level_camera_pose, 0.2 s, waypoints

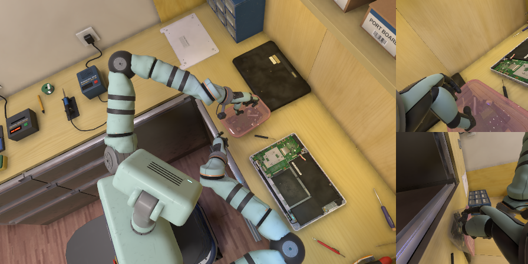R -40 915 321, 49 81 31, -27 -19 94, 0, tips 27 65 79, 25 92 102, 5 34 53. L 41 881 445, 23 96 -16, -91 15 -40, 20, tips 14 -17 91, 14 -63 91, 5 -37 62. Camera 969, -16 91 38, 99 17 0
R490729330549581531473481594000t500500500i500500500m500500500 L510720361523596484409515460020t500500500i500500500m500500500

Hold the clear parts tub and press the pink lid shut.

R486731340564567537456492589000t501501500i500500499 L511720361523596484410515460021
